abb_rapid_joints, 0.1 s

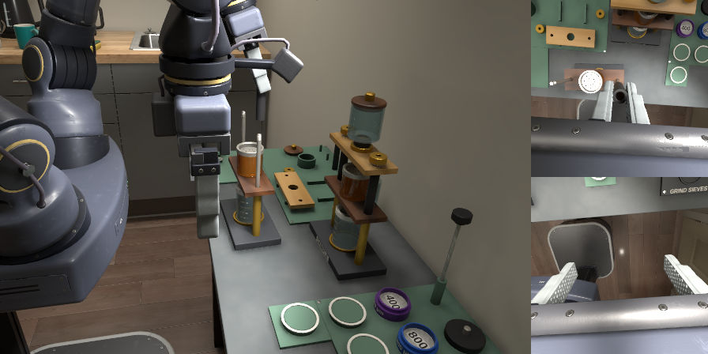R joints -46 -13 -48 118 -31 73 9, 303 -322 272, 0 0 -100, 0 -100 0, 110. L joints -43 29 7 91 -35 65 62, 426 -59 324, 34 0 -94, -2 -100 0, 15. Torso joints 531. Base. Camera 276 -710 503, 22 86 -47, 97 -22 4
T_ROB_R: MoveAbsJ [-46.2,-13.1,-47.9,117.9,-31.2,73.2,8.8], vmax, fine, tool0;
T_ROB_R: g_MoveTo 110.0;
T_ROB_L: MoveAbsJ [-43.5,29.4,6.8,91.4,-34.9,65.2,61.6], vmax, fine, tool0;
T_ROB_L: g_MoveTo 15.0;
Set_torso [530.5];
Set_base [0.0,0.0,0.0];

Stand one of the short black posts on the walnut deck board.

T_ROB_L: MoveAbsJ [-43.4,29.5,6.7,92.0,-35.1,64.5,61.9], vmax, fine, tool0;
T_ROB_L: g_MoveTo 0.0;
Set_base [0.1,-0.1,0.0];
